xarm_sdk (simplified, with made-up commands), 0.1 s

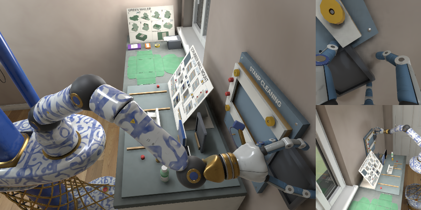R 790 -317 392, 99 2 10, -4 -87 50, 114, tips 0 -80 145, 25 14 144, -74 45 144. Base. Camera 460 -555 801, 3 74 -67, 100 -8 -4
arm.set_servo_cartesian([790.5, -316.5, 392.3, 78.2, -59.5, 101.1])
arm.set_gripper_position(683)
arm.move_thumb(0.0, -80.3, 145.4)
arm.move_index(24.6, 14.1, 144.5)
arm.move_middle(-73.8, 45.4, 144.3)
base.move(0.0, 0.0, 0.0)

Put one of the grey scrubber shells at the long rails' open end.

arm.set_servo_cartesian([790.5, -315.3, 393.0, 78.0, -59.5, 101.2])
arm.set_gripper_position(592)
arm.move_thumb(2.0, -49.3, 150.4)
arm.move_index(24.7, 14.1, 144.4)
arm.move_middle(-46.4, 9.6, 151.9)
base.move(0.2, 0.0, 0.0)
